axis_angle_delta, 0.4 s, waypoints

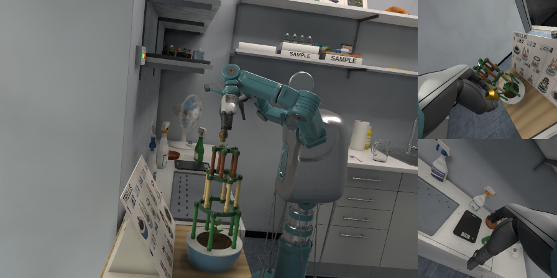R 410 -290 347, 0 0 -100, 100 0 0, 96, tips 15 -12 123, 21 106 124, 4 106 125. L 441 542 391, 0 -1 -100, 16 -99 1, 14, tips 15 -27 124, 15 -66 125, 6 -45 63. Base. Camera 420 1710 607, 6 -98 -20, -99 -8 12

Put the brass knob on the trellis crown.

right position: 0.0 0.0 0.0
left position: -0.6 7.7 4.1; rotation: 0.05 -0.02 1.00 9.1; gripper: 0.0; thumb: 0.1 -1.1 -0.3; index: 0.1 1.0 -0.3; middle: 0.0 0.0 0.0
base: 0.0 0.0 0.0
